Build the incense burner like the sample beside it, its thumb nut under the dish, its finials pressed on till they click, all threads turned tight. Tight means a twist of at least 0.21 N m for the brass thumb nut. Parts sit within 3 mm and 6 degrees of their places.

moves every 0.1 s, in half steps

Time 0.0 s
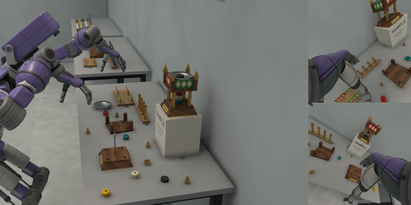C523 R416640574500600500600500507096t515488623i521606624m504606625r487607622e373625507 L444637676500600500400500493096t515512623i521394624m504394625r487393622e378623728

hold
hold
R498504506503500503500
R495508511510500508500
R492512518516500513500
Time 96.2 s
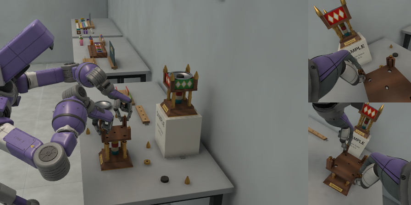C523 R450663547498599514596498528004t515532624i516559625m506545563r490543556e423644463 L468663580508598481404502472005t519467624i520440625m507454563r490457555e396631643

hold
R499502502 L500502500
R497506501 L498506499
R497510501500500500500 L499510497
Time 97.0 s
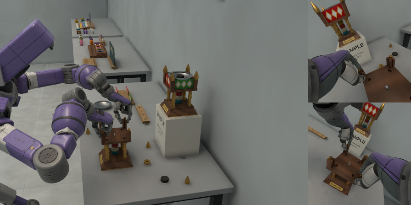C523 R449666547498599514596498528004t516532624i516559625m506545563r490543556e422646462 L468666580508598480404502473005t519467624i520440625m507454563r490457555e396633643

R500512500 L500512500
R500510500 L498508499
L498504499
hold
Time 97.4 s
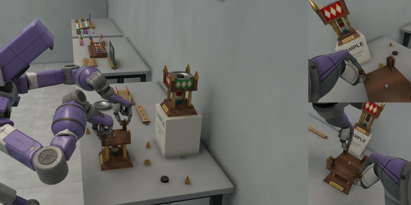C523 R449668547498599514596498528005t515532624i516559625m506545563r490543556e422646462 L467668580507598480404502473005t519467624i520440625m507454563r490457555e395634643

hold
hold
R499500502500502500500t500511497i502490497 Lt502490497i499511496
Rt500499500i500499500 Lt500501500i500501500
Ri500501500 Li500499500
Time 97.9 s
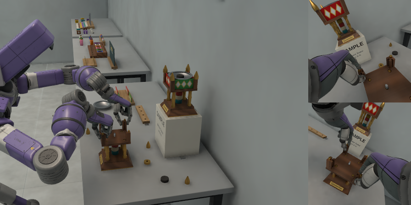C523 R449667547498599514596498527006t515531624i516560626m506545563r490543556e422646462 L467668580508598480404502473006t519467624i519439626m507454563r490457555e395634643

Rt500499500i500501500 Lt501501500i501499500
Rt500499500i500502500 L500498500t501502500i501499500
R500496500t500498500i499502500 Lt500503500i500498500
R500488500t500493500i499509499m500499504r500499504 Lt498506500i499494500m500501504r500501504
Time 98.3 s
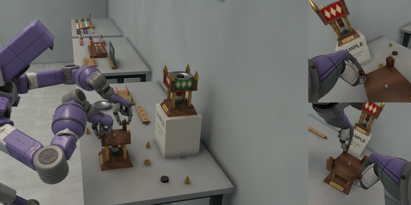C523 R449667547498599514596498527010t515528624i515563626m506545563r490543556e422646462 L467668580507598480404502473011t519470624i520436626m507455563r490457555e395634643

R500478500t500494500i500508499r500498506 Lt497506500i497494499m500501506r500501505
R500468500t500497500i500505500m500499508r500498507 Lt497504500i497496500m500500506r500501506
R500460500m500500505r500499505 Li497499500m499500506r500501506
R500464500m500500506r500500504 Li498500500m499501505r500501505
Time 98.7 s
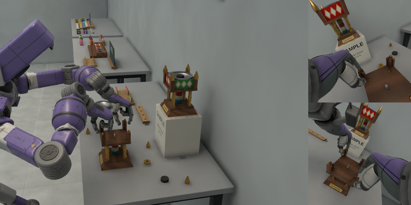C523 R449660547498599514596498527017t515524624i515570626m507544570r490540564e423643464 L467668580507598480404502473017t516475624i516431626m506456571r490459563e395634643

R500476500m500499503 Lt499500500m500501504
R501488498m500500502r500500502 Li499500500
Rm500500501 Lt499500500r500500501
Lm500500501
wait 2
Rt500496501i500505501m499500505
